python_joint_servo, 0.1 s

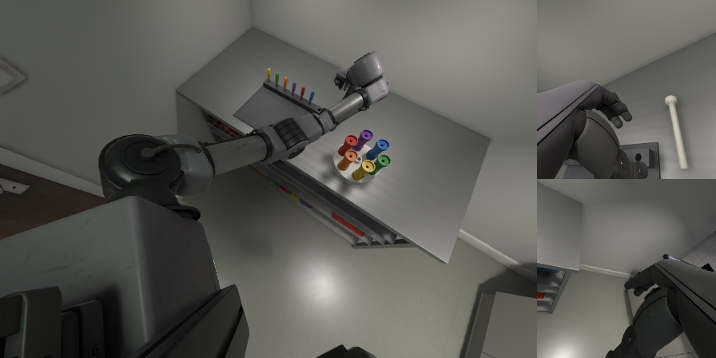R joints -9 120 130 72 -39 61, 486 -386 1225, 0 0 -100, 100 0 0, 96, tips 15 -12 123, 26 105 124, 5 106 125, -16 106 122, -40 102 103. L joints 55 13 44 -24 -76 50, 682 497 1039, -4 5 -100, -51 -86 -2, 57, tips 15 -11 124, 24 -83 125, 5 -83 125, -11 -40 66, -27 -38 59. Torso joints 766. Base. Head 69 69. Camera 180 52 1613, 13 34 -93, 93 -36 0
right.servo_j([-0.158, 2.093, 2.262, 1.260, -0.682, 1.067])
right.gripper.move(0.096)
right.move_thumb(0.015, -0.012, 0.123)
right.move_index(0.026, 0.105, 0.124)
right.move_middle(0.005, 0.106, 0.125)
right.move_ring(-0.016, 0.106, 0.122)
right.move_little(-0.040, 0.102, 0.103)
left.servo_j([0.960, 0.224, 0.762, -0.412, -1.335, 0.873])
left.gripper.move(0.057)
left.move_thumb(0.015, -0.011, 0.124)
left.move_index(0.024, -0.083, 0.125)
left.move_middle(0.005, -0.083, 0.125)
left.move_ring(-0.011, -0.040, 0.066)
left.move_little(-0.027, -0.038, 0.059)
torso.move(0.766)
base.move(0.000, 0.000, 0.000)
head.move(1.199, 1.199)

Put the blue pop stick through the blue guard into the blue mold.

right.servo_j([-0.159, 2.096, 2.261, 1.263, -0.681, 1.066])
left.move_index(0.023, -0.083, 0.125)
left.move_ring(-0.012, -0.040, 0.065)
base.move(-0.012, 0.029, -0.023)
